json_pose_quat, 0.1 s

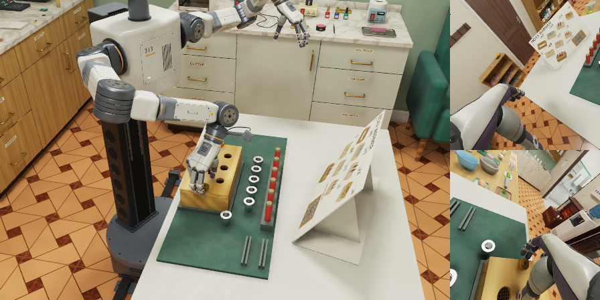R 536 -225 965, 0 -1 -100, 3 -100 1, 62, tips 1 -4 122, 24 73 125, 7 73 125, -10 40 65, -21 39 59. L 403 426 1192, 0 0 -100, -100 0 0, 96, tips 15 12 123, 21 -106 124, 4 -106 125, -13 -107 122, -28 -104 102. Base. Camera 1188 -982 1810, -50 64 -58, 79 62 2
{"right": {"position": [0.536, -0.225, 0.965], "rotation": [0.003, 1.000, 0.016, 0.001], "gripper": 0.062, "thumb": [0.001, -0.004, 0.122], "index": [0.024, 0.073, 0.125], "middle": [0.007, 0.073, 0.125], "ring": [-0.010, 0.040, 0.065], "little": [-0.021, 0.039, 0.059]}, "left": {"position": [0.403, 0.426, 1.192], "rotation": [0.000, 0.707, -0.707, 0.001], "gripper": 0.096, "thumb": [0.015, 0.012, 0.123], "index": [0.021, -0.106, 0.124], "middle": [0.004, -0.106, 0.125], "ring": [-0.013, -0.107, 0.122], "little": [-0.028, -0.104, 0.102]}, "base": [0.000, 0.000, 0.000]}

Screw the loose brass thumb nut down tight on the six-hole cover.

{"right": {"position": [0.535, -0.227, 0.964], "rotation": [-0.001, 0.996, 0.095, 0.000], "gripper": 0.043, "thumb": [0.013, 0.018, 0.124], "middle": [0.006, 0.074, 0.125], "ring": [-0.010, 0.040, 0.066]}, "left": {"position": [0.403, 0.425, 1.193], "rotation": [0.000, 0.707, -0.707, 0.000]}}
